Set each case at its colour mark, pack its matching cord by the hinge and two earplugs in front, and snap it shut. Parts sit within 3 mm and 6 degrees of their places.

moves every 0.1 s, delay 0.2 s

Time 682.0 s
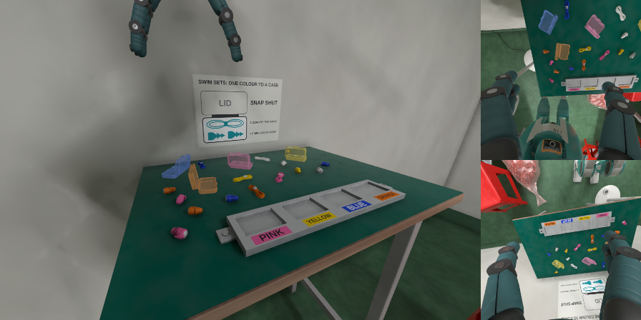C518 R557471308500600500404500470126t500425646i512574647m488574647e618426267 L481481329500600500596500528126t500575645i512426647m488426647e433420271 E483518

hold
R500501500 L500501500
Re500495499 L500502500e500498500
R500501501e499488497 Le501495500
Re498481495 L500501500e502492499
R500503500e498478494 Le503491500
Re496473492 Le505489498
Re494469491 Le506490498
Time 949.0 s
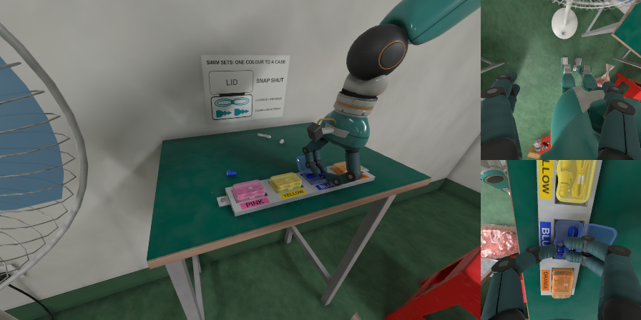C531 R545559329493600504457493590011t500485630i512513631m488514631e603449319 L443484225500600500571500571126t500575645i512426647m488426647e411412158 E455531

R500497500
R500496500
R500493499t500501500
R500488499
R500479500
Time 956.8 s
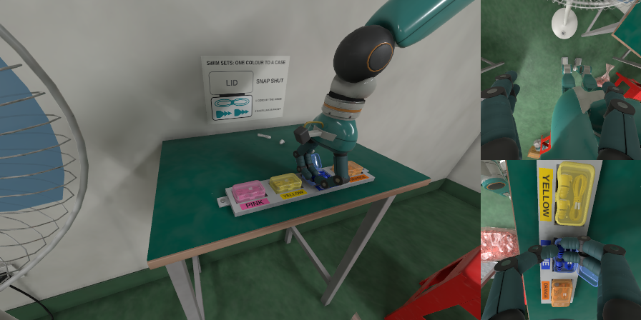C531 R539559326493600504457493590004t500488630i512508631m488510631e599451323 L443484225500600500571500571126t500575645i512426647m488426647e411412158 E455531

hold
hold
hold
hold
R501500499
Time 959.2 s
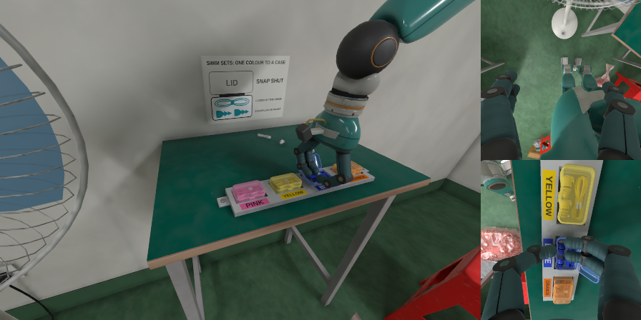C531 R540558326493600504457493590010t500486630i512512630m488513631e600450321 L443484225500600500571500571126t500575645i512426647m488426647e411412158 E455531

R511489505499484496500
R512491507499480496500
R512493507498480496500
R510496505498484496500
R507498503499489497500
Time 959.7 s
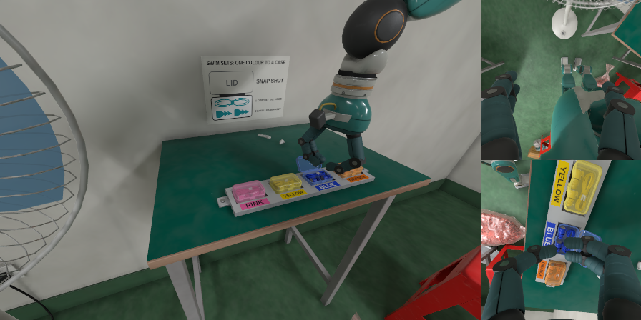C531 R544551327496600502438496579010t500486630i512512630m488513631e604448317 L443484225500600500571500571126t500575645i512426647m488426647e411412158 E455531

hold
hold
hold
R500493500t500492500i500508501m500508500
R499486500500499500500t500484500i500517500m500516499
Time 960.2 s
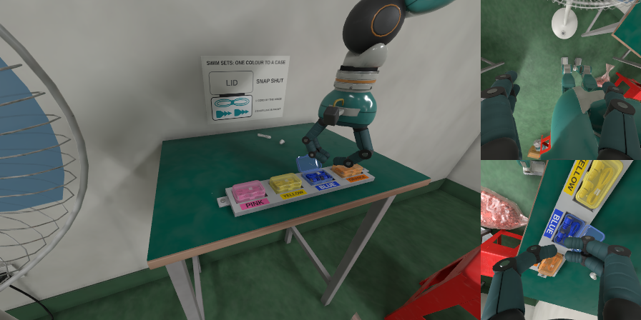C531 R547550329500600500426500567010t500486630i512512630m488513631e605447316 L443484225500600500571500571126t500575645i512426647m488426647e411412158 E455531

R496480500501493501500t500480504i500524508m500523507
R492479499502485503500t500482507i500518507
R485484498503472505500t500489507i500511506m500511506
R480491497503462506500
R478497496502458508500
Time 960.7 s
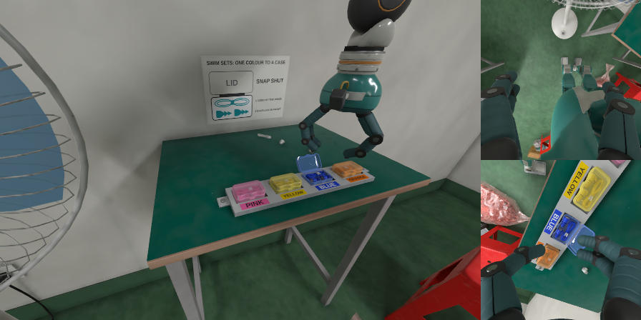C531 R545542329498600501419498558050t500466634i512534637m488534637e608445313 L443484225500600500571500571126t500575645i512426647m488426647e411412158 E455531

R478501497501457508500
R479509498500458508500
R481517498499463507500
R489525498499478505500
R497527499499492502500
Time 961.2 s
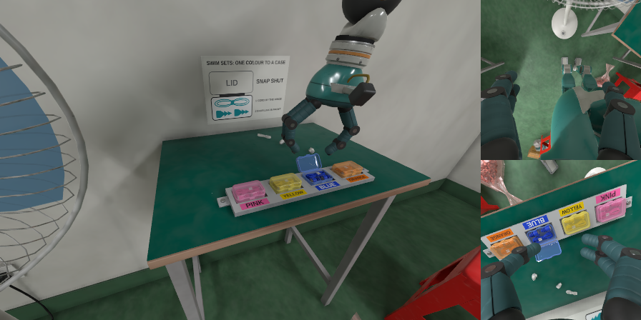C531 R533541327484599498402484487059t500461638i512538639m488538639e606446315 L443484225500600500571500571126t500575645i512426647m488426647e411412158 E455531

R501517499
R500506500
hold
R500500500
R500501500
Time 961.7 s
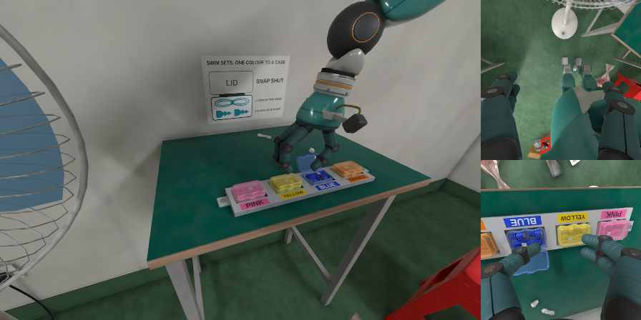C531 R530551327481598493407479469059t500461638i512538639m488538639e601449321 L443484225500600500571500571126t500575645i512426647m488426647e411412158 E455531

R500506500
R499511500
R499510500
R500505499
R500502499
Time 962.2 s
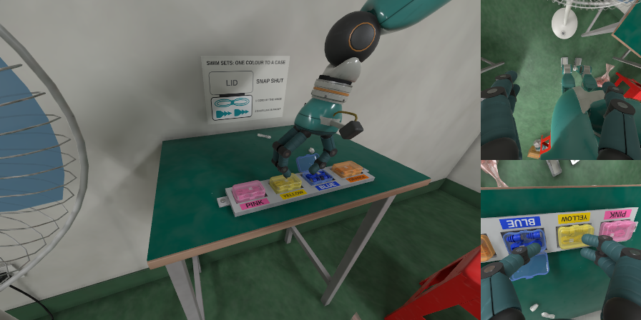C531 R530554327481598493407479469059t500461638i512538639m488538639e599450322 L443484225500600500571500571126t500575645i512426647m488426647e411412158 E455531

R500501498
hold
R501500499
R501500499
R501500499
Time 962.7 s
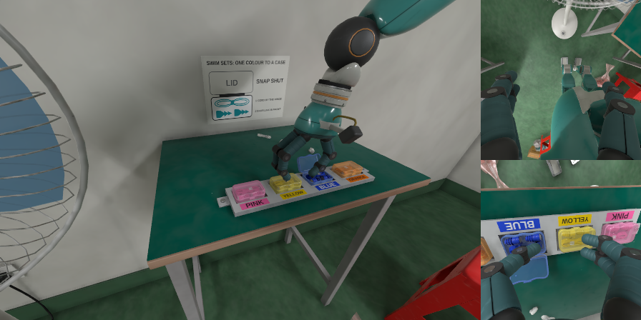C531 R530555326481598493407479469059t500461638i512538639m488538639e599451322 L443484225500600500571500571126t500575645i512426647m488426647e411412158 E455531

R501500499
R501500499
Rt500499499
R501499498
hold
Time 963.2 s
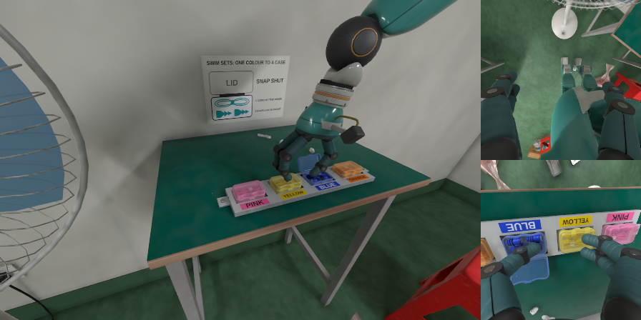C531 R531555326481598493407479469059t500462638i512538639m488538639e599451322 L443484225500600500571500571126t500575645i512426647m488426647e411412158 E455531

R501499499
R501499499
Rt500499501
R500499500
R500500501t500498501
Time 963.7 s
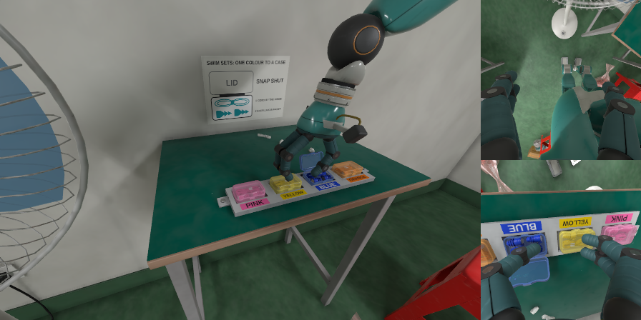C531 R531554325481598493407479469059t500461637i512538639m488538639e600450322 L443484225500600500571500571126t500575645i512426647m488426647e411412158 E455531

R500500502
R499500502
R499500502t500501500
R499500502t500501500
hold
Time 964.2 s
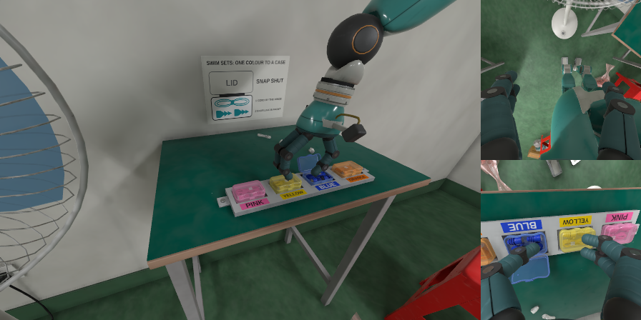C531 R531554326481598493407479469061t500460638i512538639m488538639e600450322 L443484225500600500571500571126t500575645i512426647m488426647e411412158 E455531

R499498501
R500496502
R502494503
R504493504
R506494503
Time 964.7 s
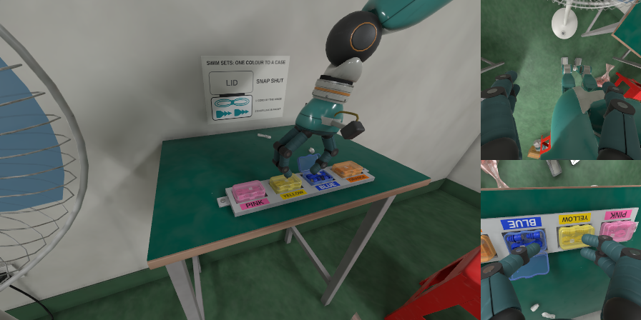C531 R531553327481598493407479469060t500460638i512538639m488538639e600450321 L443484225500600500571500571126t500575645i512426647m488426647e411412158 E455531

R504497502
hold
R500500500
hold
hold
R496505498
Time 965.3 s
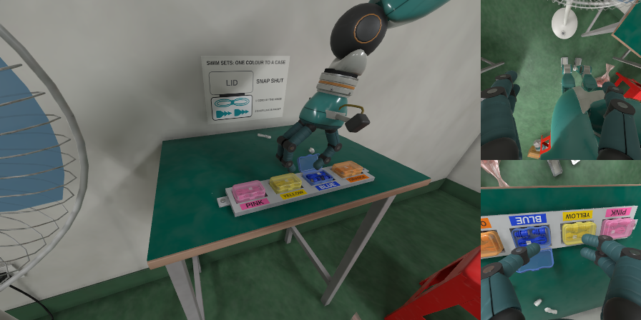C531 R532551328481598493407479469060t500460638i512538639m488538639e602449320 L443484225500600500571500571126t500575645i512426647m488426647e411412158 E455531

R493509496
R494509496
R497507497
R500504498
R501502498
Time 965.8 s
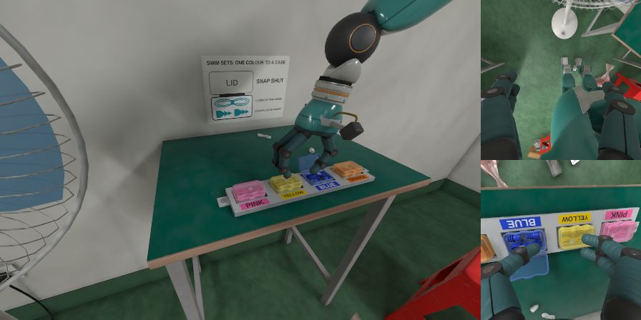C531 R530554326481598493407479469060t500460638i512538639m488538639e600450322 L443484225500600500571500571126t500575645i512426647m488426647e411412158 E455531

R501501498
R501500498
R501500498
hold
R501500498
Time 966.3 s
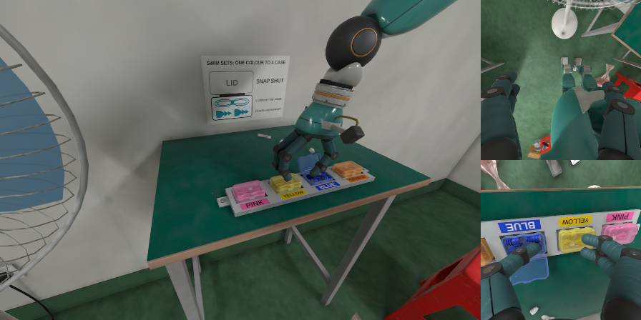C531 R531555326481598493407479469060t500461638i512538639m488538639e599451322 L443484225500600500571500571126t500575645i512426647m488426647e411412158 E455531

R501499498500500500500
R501499498
R501499498
R501499498
hold
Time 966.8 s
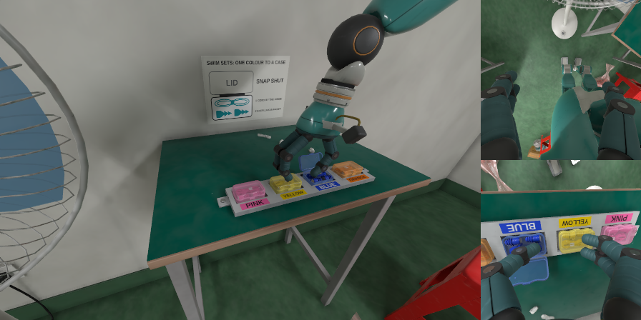C531 R531554325481598494407480468060t500461638i512538639m488538639e600450322 L443484225500600500571500571126t500575645i512426647m488426647e411412158 E455531

R500500498
R500500498
R500499499
hold
R500499501
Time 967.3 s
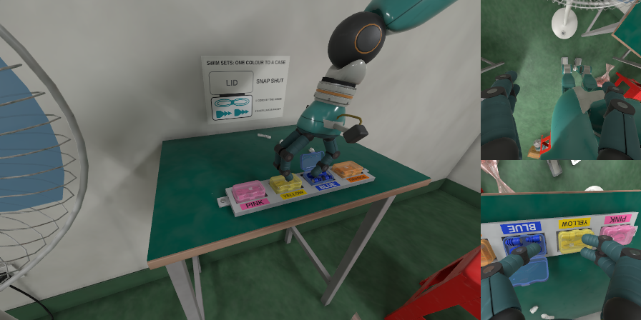C531 R531554325481598494407480468060t500461637i512538639m488538639e600450321 L443484225500600500571500571126t500575645i512426647m488426647e411412158 E455531

hold
R499499502
R499499503
R501497504
R504495506
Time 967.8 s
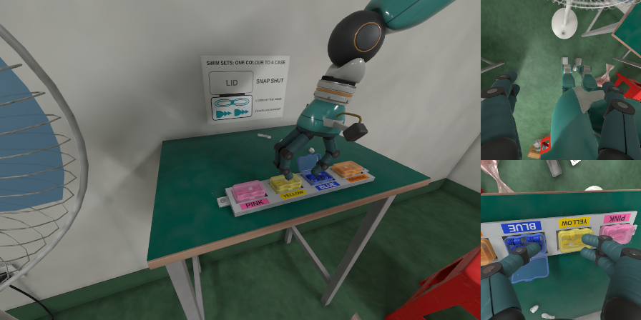C531 R531553325481598493407479469060t500461638i512538639m488538639e600450321 L443484225500600500571500571126t500575645i512426647m488426647e411412158 E455531

R509494508
R511495508
R508497504
R503499501
hold
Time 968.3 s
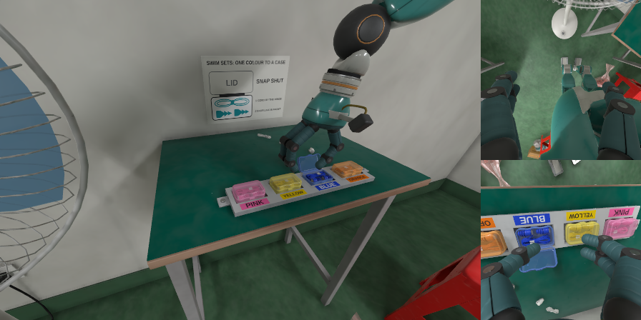C531 R534551329480598493407479469060t500461638i512538639m488538639e603448319 L443484225500600500571500571126t500575645i512426647m488426647e411412158 E455531

hold
R505505501
R509509501
R508509500
R504506499
R502504499
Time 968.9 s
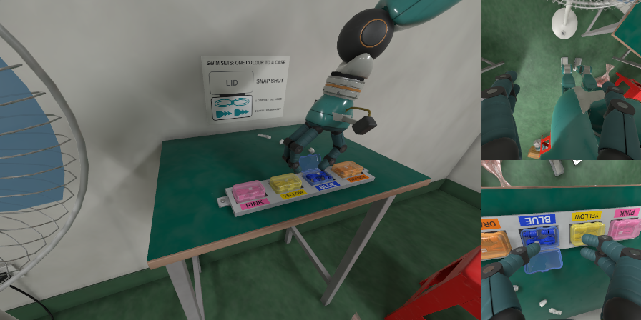C531 R536552329481598493407479469060t500461638i512538639m488538639e604448318 L443484225500600500571500571126t500575645i512426647m488426647e411412158 E455531

R501502498
R501501498
R500501498
hold
R499500499
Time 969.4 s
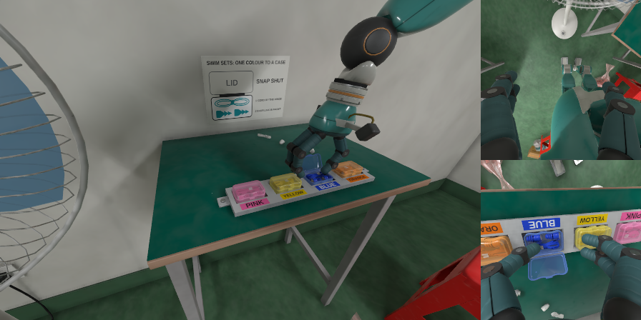C531 R538555328480598493407479469060t500461638i512538639m488538639e604449318 L443484225500600500571500571126t500575645i512426647m488426647e411412158 E455531

R499500499
R498500499
hold
R499500499
R499500499
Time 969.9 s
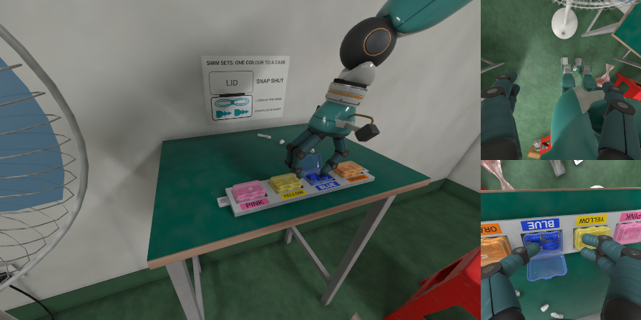C531 R537555328481598493407479468060t500461638i512538639m488538639e603449318 L443484225500600500571500571126t500575645i512426647m488426647e411412158 E455531

hold
R500500499
hold
R500499498
hold
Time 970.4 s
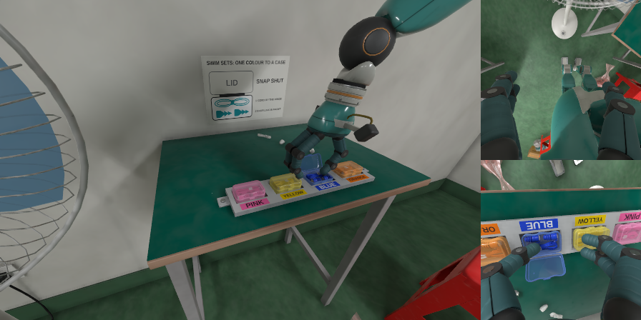C531 R537555328481598493407479468060t500460638i512538639m488538639e603449319 L443484225500600500571500571126t500575645i512426647m488426647e411412158 E455531

R500499499t500501499
R500499500
R500499501
R499498502
R499496503t500500501
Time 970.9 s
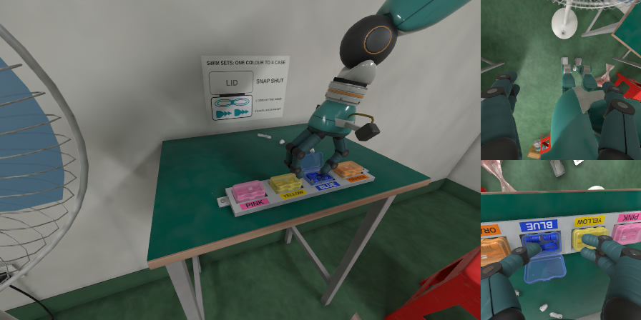C531 R537554327481598493407479468059t500461637i512538639m488538639e603449318 L443484225500600500571500571126t500575645i512426647m488426647e411412158 E455531

R498494503t500499501
R497493503
R497494503
R498496502
hold
